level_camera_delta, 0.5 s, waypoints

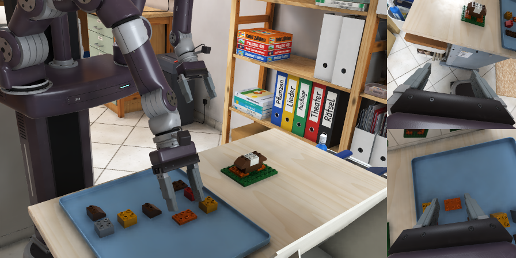R 1 484 700, 29 85 -43, -81 -2 -59, 60. L 41 429 1236, 35 78 -52, -79 -6 -61, 94. Base. Camera 537, 1 41 91, 100 -4 0

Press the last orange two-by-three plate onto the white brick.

R501511500501500499500 L500500500500500500500 B500500500
